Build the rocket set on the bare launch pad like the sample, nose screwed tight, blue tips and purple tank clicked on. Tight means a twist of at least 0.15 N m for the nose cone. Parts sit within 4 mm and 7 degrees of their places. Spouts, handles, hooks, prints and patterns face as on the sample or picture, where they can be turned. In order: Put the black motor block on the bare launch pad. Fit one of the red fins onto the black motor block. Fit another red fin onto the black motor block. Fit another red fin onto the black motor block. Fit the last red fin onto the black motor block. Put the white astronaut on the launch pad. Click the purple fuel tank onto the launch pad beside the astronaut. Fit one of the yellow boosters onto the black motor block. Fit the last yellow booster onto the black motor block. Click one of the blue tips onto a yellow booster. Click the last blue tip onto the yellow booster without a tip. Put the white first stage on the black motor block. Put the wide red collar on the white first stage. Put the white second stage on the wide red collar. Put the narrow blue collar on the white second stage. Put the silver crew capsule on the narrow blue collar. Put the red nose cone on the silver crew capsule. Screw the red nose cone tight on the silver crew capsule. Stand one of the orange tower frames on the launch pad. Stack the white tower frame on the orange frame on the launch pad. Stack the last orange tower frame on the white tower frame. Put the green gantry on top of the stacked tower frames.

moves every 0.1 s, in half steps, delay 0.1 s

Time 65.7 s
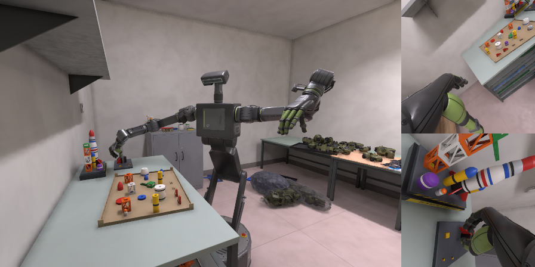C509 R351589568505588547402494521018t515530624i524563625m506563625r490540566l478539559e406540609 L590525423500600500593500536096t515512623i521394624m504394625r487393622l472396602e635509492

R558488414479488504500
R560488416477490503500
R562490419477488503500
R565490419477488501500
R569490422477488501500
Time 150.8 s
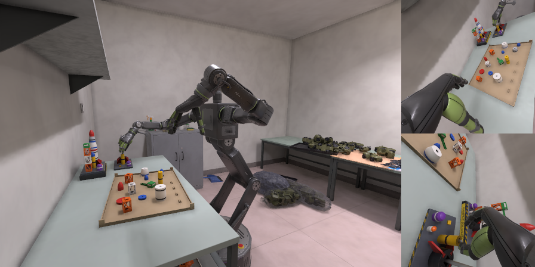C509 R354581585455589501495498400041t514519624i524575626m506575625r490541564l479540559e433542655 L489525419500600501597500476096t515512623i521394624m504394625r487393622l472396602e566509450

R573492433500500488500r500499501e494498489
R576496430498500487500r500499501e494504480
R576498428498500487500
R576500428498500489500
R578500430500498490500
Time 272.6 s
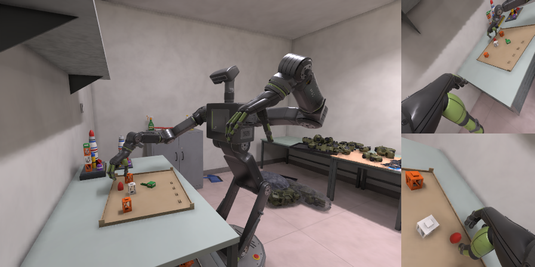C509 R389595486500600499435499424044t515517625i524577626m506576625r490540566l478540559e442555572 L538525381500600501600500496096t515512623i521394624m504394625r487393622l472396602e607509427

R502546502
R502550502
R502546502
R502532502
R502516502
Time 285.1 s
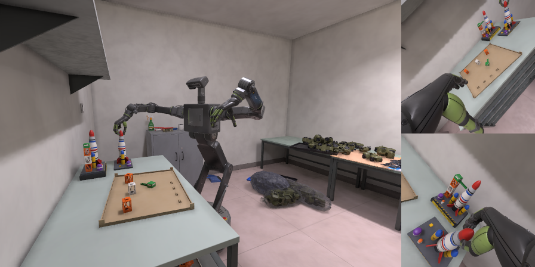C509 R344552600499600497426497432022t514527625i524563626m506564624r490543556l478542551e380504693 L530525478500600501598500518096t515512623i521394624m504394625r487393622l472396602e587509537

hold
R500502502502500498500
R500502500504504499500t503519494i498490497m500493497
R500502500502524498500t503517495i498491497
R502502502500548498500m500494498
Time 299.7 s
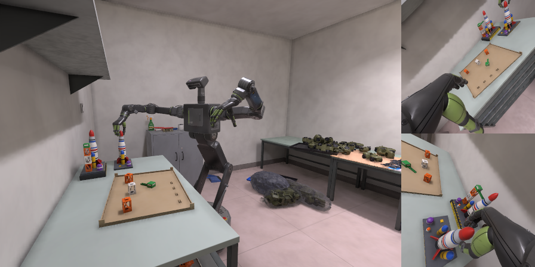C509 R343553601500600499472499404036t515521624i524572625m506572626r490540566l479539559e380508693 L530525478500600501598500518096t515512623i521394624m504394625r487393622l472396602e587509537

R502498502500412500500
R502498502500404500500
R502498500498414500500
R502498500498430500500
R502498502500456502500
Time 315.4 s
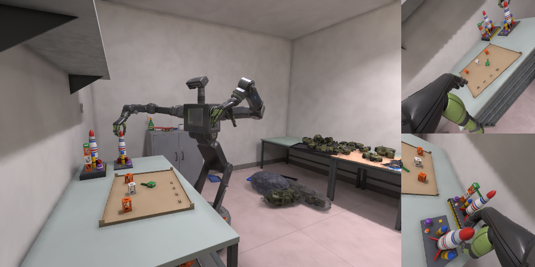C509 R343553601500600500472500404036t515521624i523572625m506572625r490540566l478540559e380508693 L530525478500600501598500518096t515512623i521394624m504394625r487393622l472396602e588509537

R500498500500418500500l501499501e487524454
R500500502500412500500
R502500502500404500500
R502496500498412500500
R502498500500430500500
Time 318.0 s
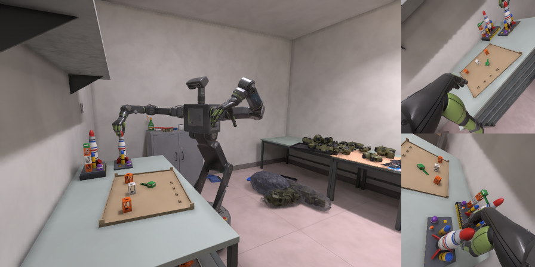C509 R344554600500600500472500404024t514526624i524564625m506566626r490540565l479539558e379511692 L530525478500600501598500518096t515512623i521394624m504394625r487393622l472396602e587509537

R502498502500586500500r500500497
R502498502500588502500r500500497l501501498e493486472
R502498502500592500500r500500497l500500498
R502498500500596500500e489480434
R502498500500596500500m499491497r500501497l500500498
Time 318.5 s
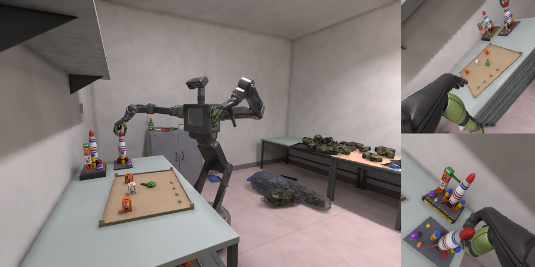C509 R344554600500600499406500465023t514527624i524564625m507566625r491540560l479539554e378507684 L530525478500600501598500518096t515512623i521394624m504394625r487393622l472396602e587509537

R502496502500596500500
R502498500500596500500
R502498500502590500500t502511497r499501499l500501499e502490409
R504496501502576498500
R504496501500556498500
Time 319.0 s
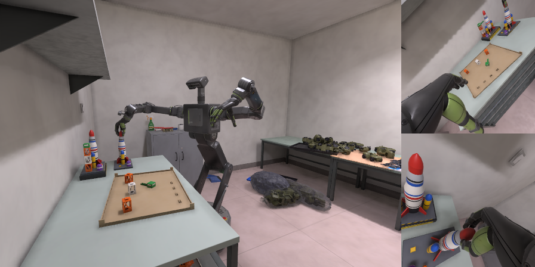C509 R344554600499600498409500542023t514527624i524564625m506566626r490541557l479540552e377505666 L530525478500600501598500518096t515512623i521394624m504394625r487393622l472396602e587509537

R504498501500528498500r500501499l500501499
hold
hold
Rt500507499i499496499m500495498
R502498502498494498500t500501500i500499500m500499500
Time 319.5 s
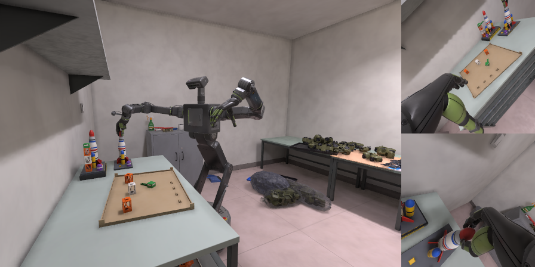C509 R344554600499600499423500564023t515527624i524565625m506566626r490542556l478541551e378505660 L530525478500600501598500518096t515512623i521394624m504394625r487393622l472396602e588509538

R502498502498474498500t500498500i500502500m500502500
R502498502500452500500t500496500i500504500m500504500
R502498502500428500500t499495500i500504500m500505500
R501498504500412498500t500498500i500503500e498500577
R499498504500406498500t500499500i500503500m500503500r500499502l500499501
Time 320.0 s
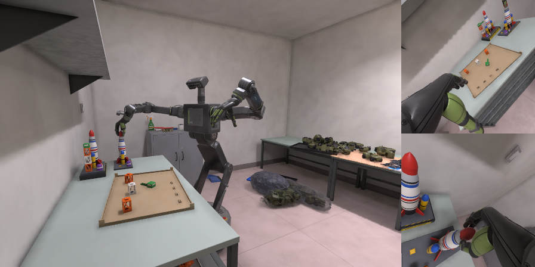C509 R344554600499600499406500534031t515523624i524569625m506570626r490542556l478541551e377505669 L530525478499600501598500518096t515512623i521394624m504394625r487393622l472396602e588509537

R499500504500406500500r500499504l500499503
R499500504498406500500m500500499
R499500504498406500500r500499506l501499505e511510564
R499498504498410500500
R499498504498412500500r500499505l500500503
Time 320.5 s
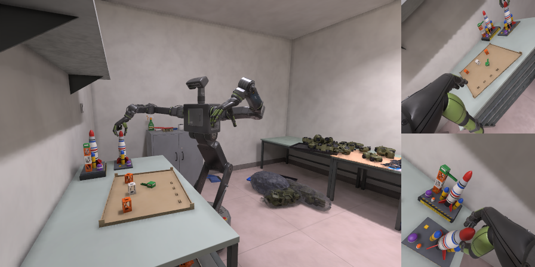C509 R344554600500600499415500447035t515522624i524572625m506572625r490541561l478540555e379508690 L530525478500600501598500518096t515512623i521394624m504394625r487393622l472396602e587509537

R500498502500416500500r500500502l500500502
R498498502500420500500r500500502
R498498502500420498500
R500500502500418500500l500500501
R502498502498416500500
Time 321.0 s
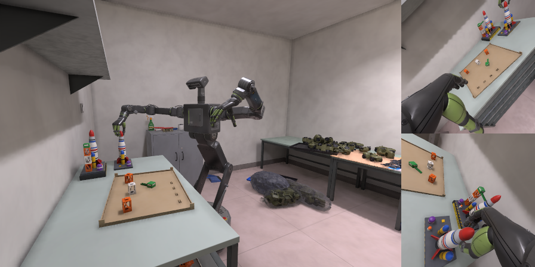C509 R343554601500600500479500402035t515522624i524572625m506572625r490540566l478540559e379511692 L530525478500600501598500518096t515512623i521394624m504394625r487393622l472396602e587509537

R502498502500410500500e488500430
R500498502500410500500
R500496500498422500500
R502498500500440500500
R502498502500466502500
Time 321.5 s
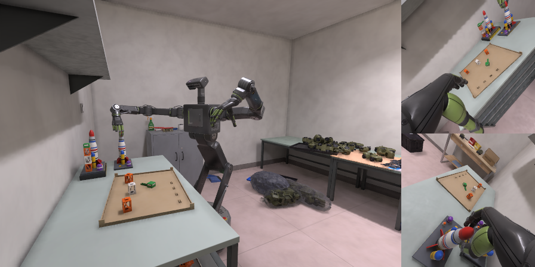C509 R343554600500600499560499420035t515522624i524572625m506572625r490540566l478540559e376512670 L530525478500600501598500518096t515512623i521394624m504394625r487393622l472396602e587510537

hold
hold
hold
hold
Rt500501500i500499500m500499500
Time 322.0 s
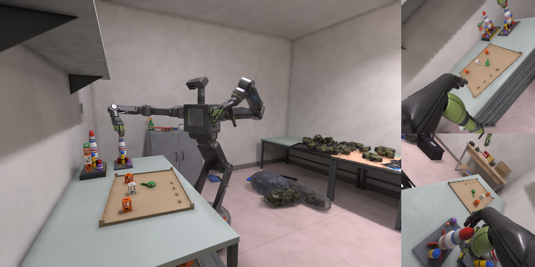C509 R343553601500600499567499426035t515522624i524572625m506572625r490540566l478540559e376512668 L530525478500600501598500518096t515512623i521394624m504394625r487393622l472396602e587510537

R502500500t500505500i500495500m500496500
R502500502500506500500
R502498502500528500500t500504500i500495500m500496500
R502498502500552500500t500499500i500495500m500496500
R501498504500574500500i500495500m500496500e506494581
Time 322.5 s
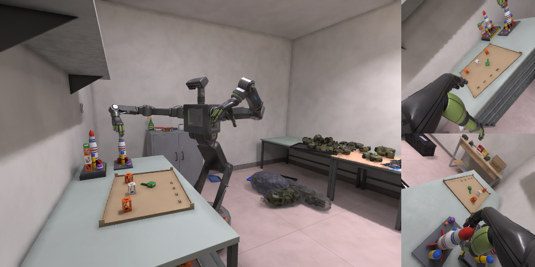C509 R343554600500600500555500417027t514525624i524566626m506567625r490540566l478540559e376512671 L530525478500600501598500518096t515512623i521394624m504394625r487393622l472396602e587510537

R503498505500590500500t501499500i499500500m500496500
R501498504498592500500m500495500
R499500504498586500500t501505499i499496499m500498499r500500499
R499498504500582500500t501510498i500493498m500496498r500500497l501500498
R499498504500580500500t501514497i499491498m500494497
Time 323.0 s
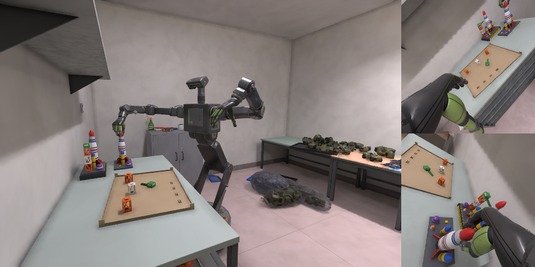C509 R344554600501600499478500402025t515525624i523564626m506565626r490540566l478540559e379511691 L530525478500600501598500518096t515512623i521394624m504394625r487393622l472396602e588509537

R502498502500580500500r500500497l501500497e503482505
R502498502500584500500r500500497
R502498502500586500500r500500497l500500498
R502498502500592500500t502511497m500493497r500500497l500500498
R502498502500598500500r500500497l500501498
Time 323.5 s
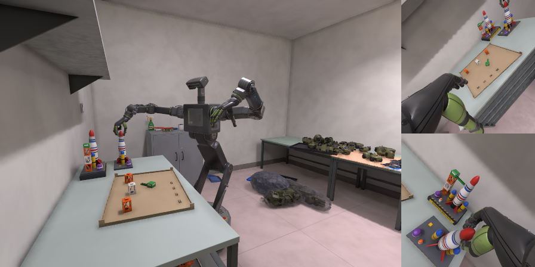C509 R344554600500600498411500455023t514527624i524564626m506566625r490540560l479540555e379507688 L530525478500600501598500518096t515512623i521394624m504394625r487393622l472396602e587509537

R502498502500600500500
R502498502502600500500r500501498l500501498e493482407
R504498501502600498500
R504498501500598498500
R504498501500586498500r499501499l500501498e507496416
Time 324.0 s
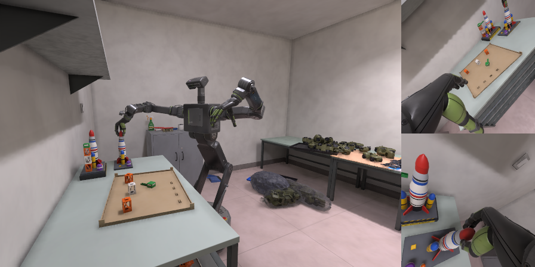C509 R343554600499600498407500537023t514526624i524564626m506565625r490541558l478541552e377504671 L530525478500600501598500518096t515512623i521394624m504394625r487393622l472396602e588509537

R504498501502570498500e511486427
R504498501502544498500
Rt503511498r500501499
hold
hold
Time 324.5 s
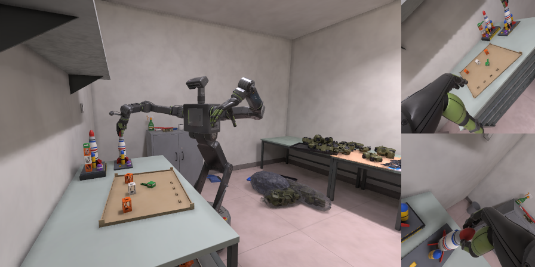C509 R343554600499600499431500573023t515526624i524564626m506565625r490542556l478542551e378502657 L530525478500600501598500518096t515512623i521394624m504394625r487393622l472396602e588509538

R504498501t501507499i499495499m500496499e503490495
R502498500500496498500t500501500i500499500m500499500e504482499
R502498500500474500500t499498500i500502500m500502500e500482518
R502498502500448500500t499496500i500503500m500504500
R501498504500426498500t500494499i500508499m500505499r500499502l500499501
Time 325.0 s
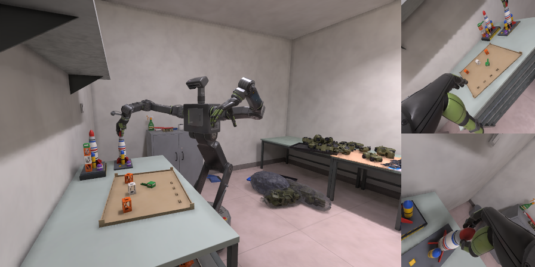C509 R344554600499600499422500562027t515525624i524566626m506568626r490542556l478542551e379499658 L530525478500600501598500518096t515512623i521394624m504394625r487393622l472396602e588509537

R501500504498410498500t500497500m500505499
R499498504498402500500i500504500m500503500r500499506l501498505
R499498504500400500500m500501500r500499504l501499504
R499498504500402500500i500499500l501498504
R499500504500404500500r500500502l501498503
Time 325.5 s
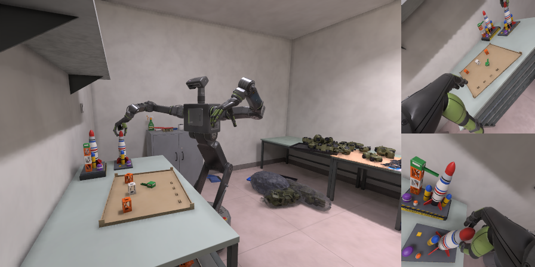C509 R344554600500600499402500479037t515521624i524573626m506573625r490540562l479540555e378502680 L530525478499600501598500518096t515512623i521394624m504394625r487393622l472396602e588509537

R499500504498408500500r500500502e511516557
R499498504498412498500r500500502l500500502
R499498504498416498500r500500502
R498498502498420500500r500500502
R498498502498420500500l500501501
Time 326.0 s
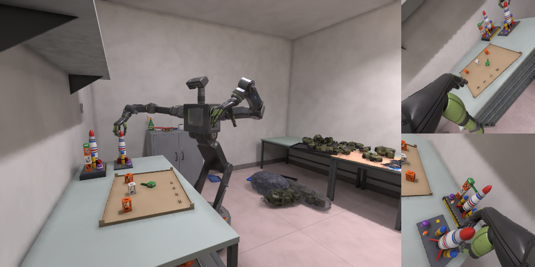C509 R344554601500600499458500409036t515521624i524572625m506573625r490540565l479538559e380507694 L530525478500600501598500518096t515512623i521394624m504394625r487393622l472396602e587509537

R500498502500418500500r500500501
R500498502500418502500
R500498502500412500500
R502500502500406500500
R502498500498414500500
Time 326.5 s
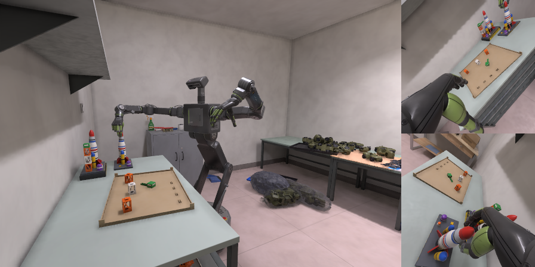C509 R343554601500600500529500404036t515521624i524572625m506573625r490540566l479539559e378510685 L530525478500600501598500518096t515512623i521394624m504394625r487393622l472396602e587509537

R502498500500430500500
R502498502500456502500
hold
hold
hold
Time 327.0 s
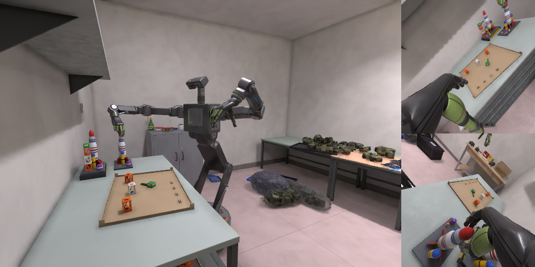C509 R343554600500600499567499426036t515521624i524572625m506573625r490540566l479539559e376511669 L530525478500600501598500518096t515512623i521394624m504394625r487393622l472396602e588509537

hold
hold
Rt500505500i500495500m500496500
R502498500500506500500
R502498500500526500500t500505500i500495500m500496500
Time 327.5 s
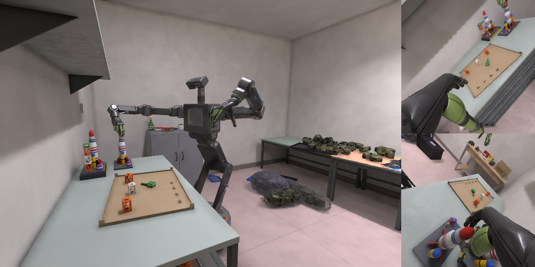C509 R343554600500600499566500425031t515524624i524569626m506570625r490540566l479539559e376511669 L530525478500600501598500518096t515512623i521394624m504394625r487393622l472396602e588509537

R502498502500550500500t500504500i500494500m500496500
R501498504500574500500t501500500i500495500m500496500
R501498504500590500500i500499500m500496501
R501498504498592500500m500496500
R502498502498588500500t501507499i499495499m500499499e513488556
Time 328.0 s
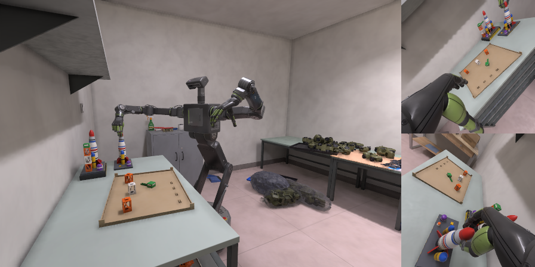C509 R344554600500600500511500401026t515524625i524566626m506566626r490540566l479539559e377511685 L530525478500600501598500518096t515512623i521394624m504394625r487393622l472396602e588509538

R500498502500584500500t501515497i498490498m500494497r500500498l500500498
R500498502500580500500t502523493i498488496m499490495r500500497l501500497
R502498502498580500500t503524493i498487496m499489496r500500497
R502498502498584500500i498487496m499489496r500500497l501501497
R500498502500586500500t504523493r500500497e494482470
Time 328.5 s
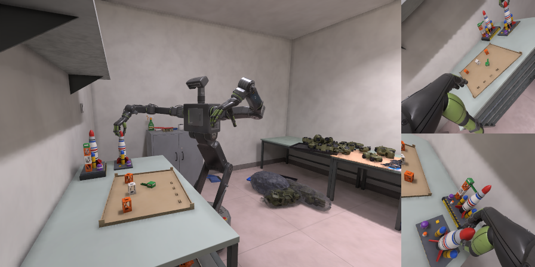C509 R344554600501600499437499422022t514527624i524564626m506565625r490540563l479539557e380509694 L530525478500600501598500518096t515512623i521394624m504394625r487393622l472396602e588509537

R500498502500592500500r500500497l500500498
R502498502500596500500r500500497l500500498
R502498500500600500500
R502498500500600500500i498486495r500501497l500501498e493484407
R502498500500600500500
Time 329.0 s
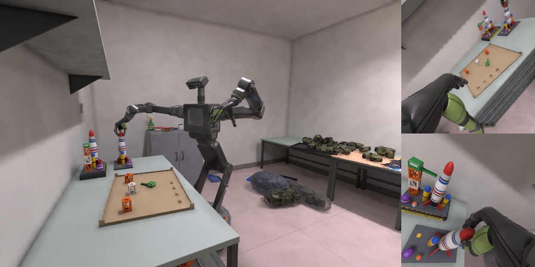C509 R344554600500600498400500500022t514527624i524564626m506565625r490540559l479540553e377505680 L530525478500600501598500518096t515512623i521394624m504394625r487393622l472396602e587509537

R502498500500600498500e504490403
R502498500500586498500r499501499l500501499
R504498501502570498500e511490429
R504498501500542498500
R504498501500516498500r500502499
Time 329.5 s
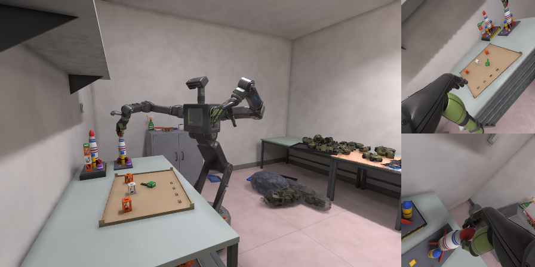C509 R344554600499600499430500572022t514528624i525563626m506565625r490542556l478542551e378502657 L530525478500600501598500518096t515512623i521394624m504394625r487393622l472396602e588509537

Re504494493
hold
hold
R502498500t504520494i497488496m500490496
R502498502498494498500t502508498i499495499m500496499e502488502
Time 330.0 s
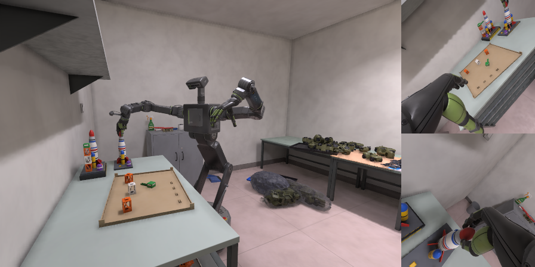C509 R344554600499600499432500573022t514527624i525563626m506565625r490543556l478542551e379501656 L530525478500600501598500518096t515512623i521394624m504394625r487393622l472396602e588509537

R502498502498472500500t500499500i500501500m500501500e500480520
R502498502500448500500t500497500i500503500m500503500
R500498502500426498500t499496500i500504500m500504500
R500498502500410498500t500494500i499508500m500506500r500498504l500499501
R499498504498404500500t500496500i499506500r500499503l501498505
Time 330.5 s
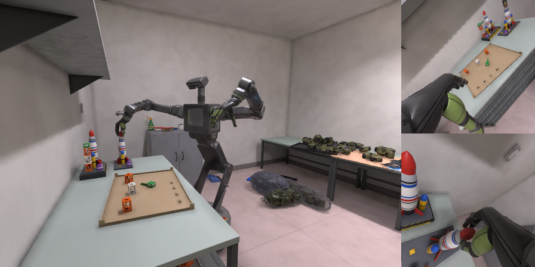C509 R344554600500600499406500535030t514524624i525568626m506569626r490543556l478542551e378499665 L530525478499600501598500518096t515512623i521394624m504394625r487393622l472396602e588509537

R499498506498402500500t500499500i499503499m501502499r500498507l500499504
R499500506500400500500l500499503
R499500504500402500500m500499500r500500504l500500502e510516571
R500498502498408500500r500500502
R500498502498412500500r500500502l500500502
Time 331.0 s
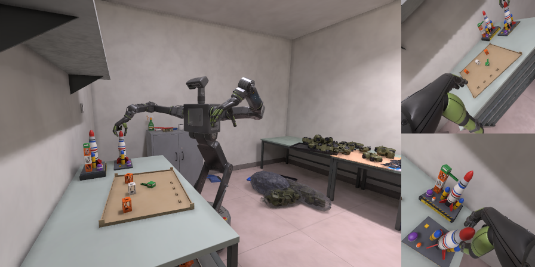C509 R344554600500600500416500445036t515522624i524572625m506572625r490541564l478540556e379504688 L530525478500600501598500518096t515512623i521394624m504394625r487393622l472396602e587509537

R499500504498416500500
R497498504498420500500l500500502
R497498504500420500500r500500501l501500501
R500498502500418500500l501500501
R500498500500418500500e487520454
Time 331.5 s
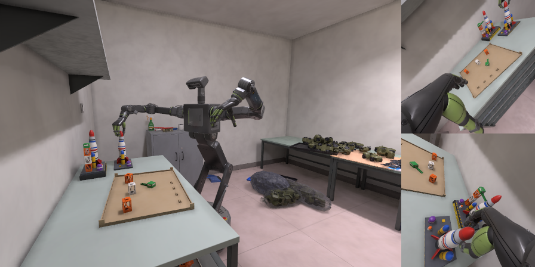C509 R343554601500600499480500402035t515522624i524572625m506572625r490541566l478540559e380508693 L530525478500600501598500518096t515512623i521394624m504394625r487393622l472396602e587509537

R500498500500412500500
R502500502500406500500
R502496500498412500500
R502498500500430500500
R502498502500458500500
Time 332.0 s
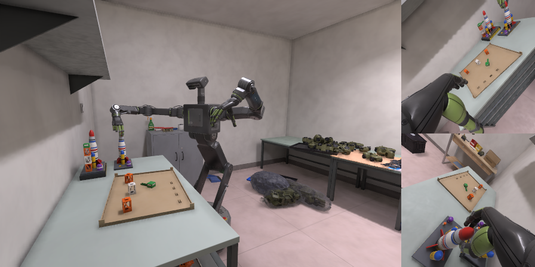C509 R343554600500600499557499418035t515522624i524572625m506572625r490541566l479540559e376512675 L530525478500600501598500518096t515512623i521394624m504394625r487393622l472396602e587509537

R501498504500484500500
hold
hold
hold
hold
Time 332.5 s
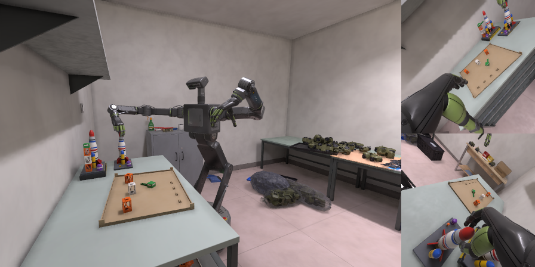C509 R343554601500600499567499426035t515522624i524572625m506572625r490541566l479540559e376512668 L530525478500600501598500518096t515512623i521394624m504394625r487393622l472396602e587509537

Rt500505500i500496500m500495500
R502498500500506502500
R502498500500528502500t500505500i500496500m500495500
R501498504500552500500t501500500i500496500m500495500e502492562
R501498504500574500500t501500500i500496500m500495500
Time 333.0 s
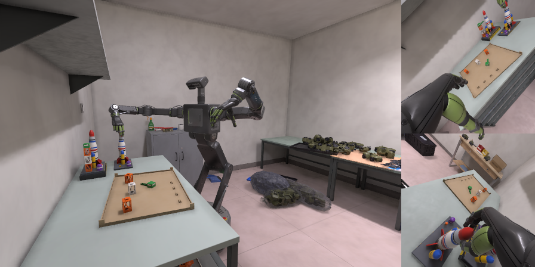C509 R343554600500600500555500417027t514525625i524568625m506566625r490541566l479540559e376512671 L530525478500600501598500518096t515512623i521394624m504394625r487393622l472396602e587509537

R503498505500590500500i500496500m500495500
R501498504498590500500t501506499i499499500m500498499
R502498502498586502500t501515497i499496499m500494497r500500497l500500498
R500498502500582502500t502523493i498492497m500489494
R500498502498580500500t502523493i499491497m500488495r500500497l501500497
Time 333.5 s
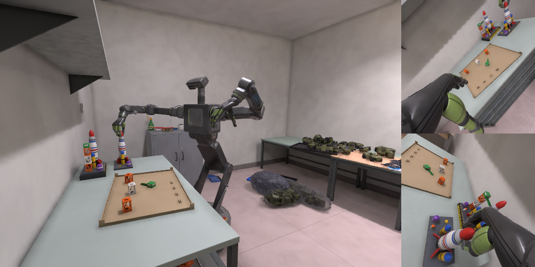C509 R344554601500600500471500404023t515527624i524565625m506565626r490541564l479540558e379510693 L530525478500600501598500518096t515512623i521394624m504394625r487393622l472396602e587509537

R500498502498582500500t502523493i499490497m499486495r500500497e503486507
R502498500500584500500r500500497l501501498
R502498500500586500500r500500497l500500498
R500498502500590500500m500486494r500500497l500500498
R500498500500596500500e489480434
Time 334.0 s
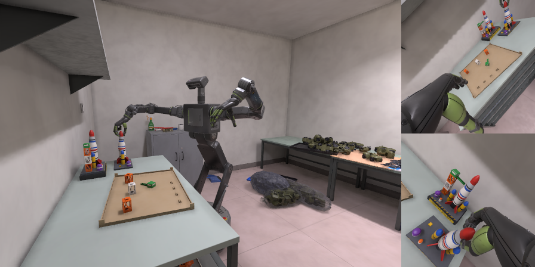C509 R344554600500600499415500447022t514528624i524564625m505565626r490541560l479540554e379507691 L530525478500600501598500518096t515512623i521394624m504394625r487393622l472396602e587509537

R502498500500600500500r500501497l500501498
R502496500500602500500
R502498500500602498500e498488402
R502498500500600498500r499501499l500501499
R502498500502586500500
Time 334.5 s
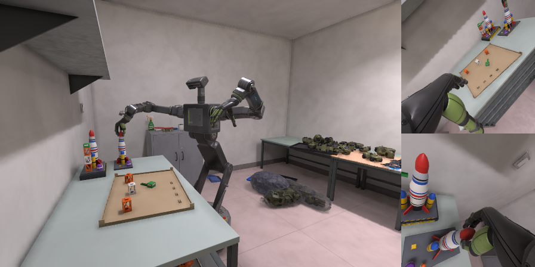C509 R344554600500600498411501546022t514527624i524564625m506565626r490542557l478541552e377503666 L530525478500600501598500518096t515512623i521394624m504394625r487393622l472396602e588509537

R504498501502570500500e512486431
R504498501500544498500
hold
hold
hold
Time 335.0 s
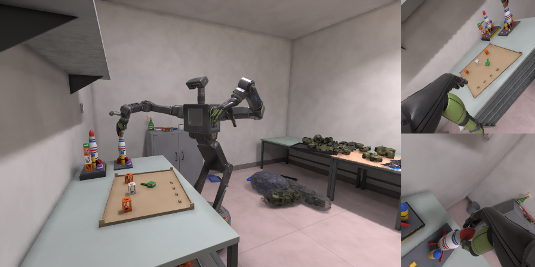C509 R344554600499600499432500573022t514528624i524564625m506565626r490542557l478542551e379501656 L530525478500600501598500518096t515512623i521394624m504394625r487393622l472396602e588509537

R502496500t503519494i498492498m500488495r500501499
R502496502500494500500t501508498i499497499m500495498
R502496502500474500500t500499500i500501500m500501500r500499500
R502496502498450498500t500497500i500502500m500502500r500499500e495490544
R500498502498426498500t499495500i500504500m500504500
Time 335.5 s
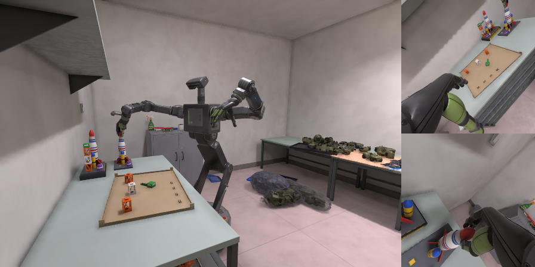C509 R344554600500600499418501558026t514526624i524567625m506567626r490542556l478542551e378500662 L530525478500600501598500518096t515512623i521394624m504394625r487393622l472396602e588509537

R499498504500408500500t500494500i500506500m500506499r500499502l501498502
R501500506500402500500t501496500i500504500r500499506l501498503
R499498504500402500500t501499500m500502499l500498506e504512591
R499498504500402500500
R499500504500402500500r500500502l500500503
